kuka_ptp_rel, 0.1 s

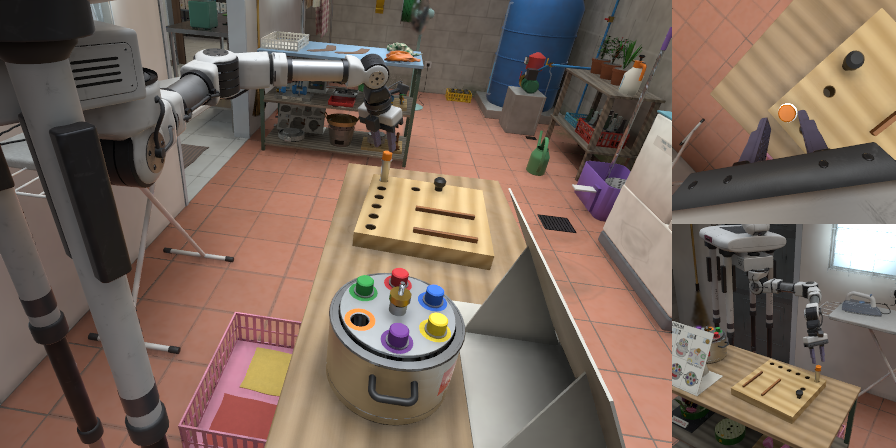R joints -33 96 92 74 98 71 -39, 943 -55 153, 40 -4 -92, -8 -100 1, 40. Torso joints 636. Base. Camera -50 -595 570, 70 48 -52, 60 -80 7

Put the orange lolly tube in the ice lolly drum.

PTP_REL {A1 0.11, A2 -0.01, A3 0.12, A4 -0.08, A5 0.16, A6 -0.05, A7 -0.26}
